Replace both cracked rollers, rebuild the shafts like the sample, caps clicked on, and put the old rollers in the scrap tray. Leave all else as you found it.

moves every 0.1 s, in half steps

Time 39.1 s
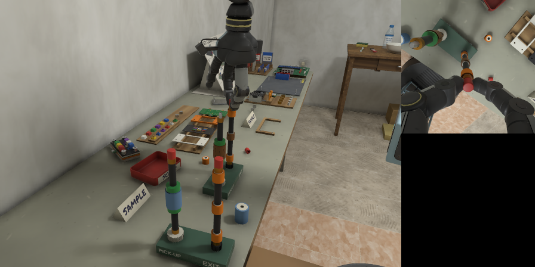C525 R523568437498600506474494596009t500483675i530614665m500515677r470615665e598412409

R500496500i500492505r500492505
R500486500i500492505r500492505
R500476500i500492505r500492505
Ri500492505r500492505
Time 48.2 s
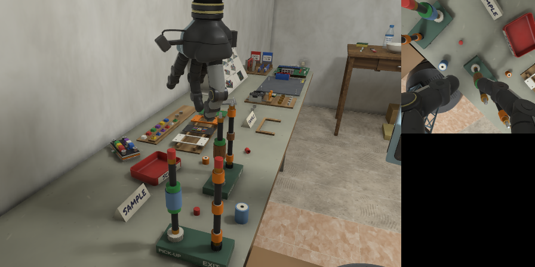C525 R505557403498600504458495591026t500475676i530625657m500524678r470619662e596413400

R549496576r500503497
R542504563
R526514542r500503497
R513522521r500507494
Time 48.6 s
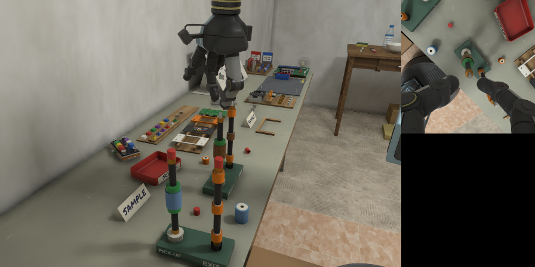C525 R513558415497600505458494590026t500475676i530625657m500524678r470618663e602411404

R504518507r500507494
Rr500508493
Rr500503497
hold
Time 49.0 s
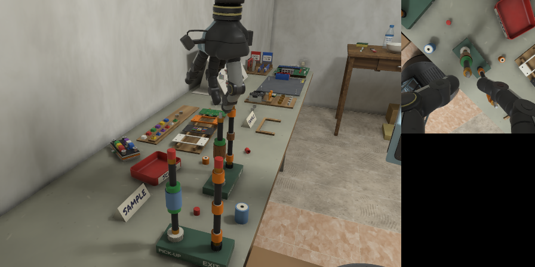C525 R514560416498600505458494590026t500475676i530625657m500524678r470625657e600412404

hold
R500514500
R500528500
R499540501
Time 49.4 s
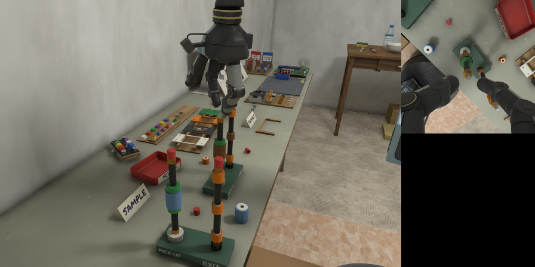C525 R514563416498600505458494590026t500475676i530625657m500524678r470625657e598412404

R499542501
R500534500
R500524500
hold
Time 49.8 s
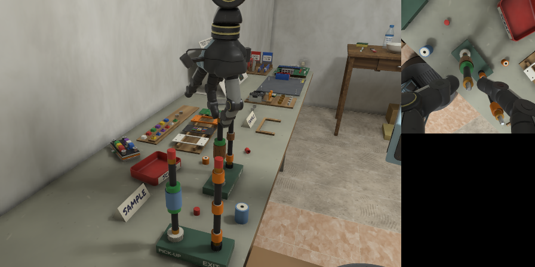C525 R514570416498600505458494590026t500475676i530625657m500524678r470625657e593415404

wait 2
R500500500
hold
Rt500504500m500496500
Rt500505500m500495500
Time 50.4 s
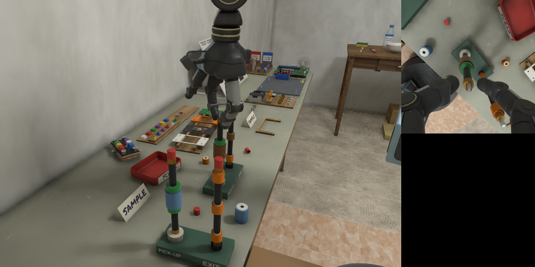C525 R514570416498600505458494590025t500475676i530625657m500523678r470625657e593415404

Rt500505500m500494500
Rt500505500m500494500
Rt500505500m500494500
Rt500505500m500494500
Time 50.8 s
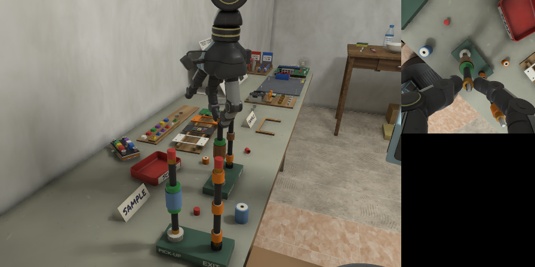C525 R514570416498600505458494590013t500480676i530625657m500517679r470625657e593415404

Rt500502499m500496498r500499501
Rt500505497i500497502m500490495r500495504
Rt500508496i500493506m500485493r500493506
Rt500509496i500492506r500492506
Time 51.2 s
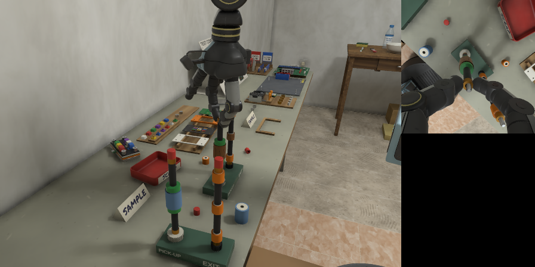C525 R514570417498600505458494590011t500481675i530621660m500516678r470621660e593415404

R500494500i500492506m500485494r500492506
R500486500i500492506r500492506
R500474500i500492505r500492505
R503464500i500492505r500492505
